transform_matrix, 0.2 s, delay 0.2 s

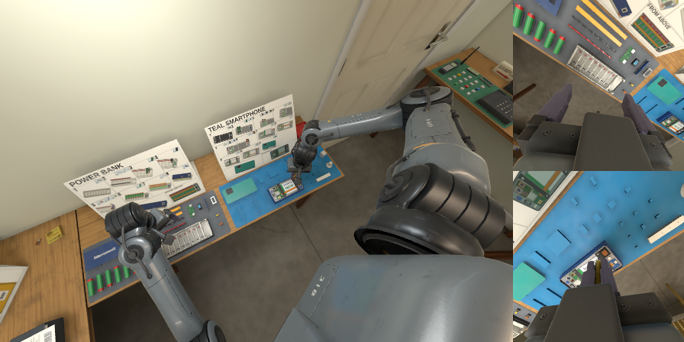R 269 -429 89, 0 0 -100, -81 -59 0, 13. L 495 87 221, 0 0 -100, 0 -100 0, 94. Base. Head -52 66. Camera 197 -47 902, 25 -32 -91, -79 -62 0
right matrix: 0.586 -0.811 0.003 0.269 -0.811 -0.586 -0.003 -0.429 0.004 -0.001 -1.000 0.089; gripper: 0.013
left matrix: 1.000 0.000 0.000 0.495 0.000 -1.000 0.000 0.087 0.000 0.000 -1.000 0.221; gripper: 0.094
base: 0.000 0.000 0.000
head: -0.906 1.152

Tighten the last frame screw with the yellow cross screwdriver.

right matrix: 0.925 -0.380 0.000 0.268 -0.380 -0.925 0.001 -0.429 0.000 -0.001 -1.000 0.091; gripper: 0.008
